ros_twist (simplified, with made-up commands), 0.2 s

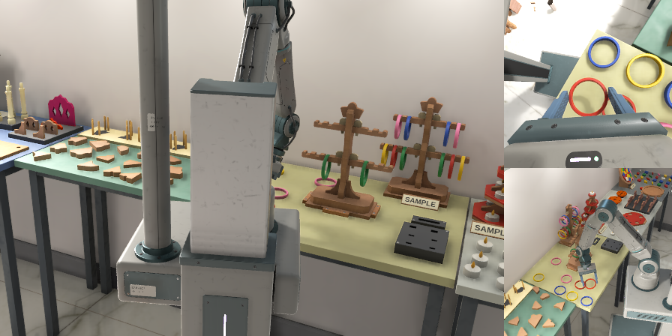R 393 -6 63, -25 33 -91, 94 30 -15, 76. Base. Camera -1018 -86 692, 93 6 -36, 8 -100 4

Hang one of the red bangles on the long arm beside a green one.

twist: {linear: {x: 0.110, y: -0.050, z: 0.042}, angular: {x: -0.64, y: 0.16, z: -0.11}}
gripper: {position: 0.072}
cmd_vel: {linear: {x: 0.000, y: 0.000}, angular: {z: 0.00}}
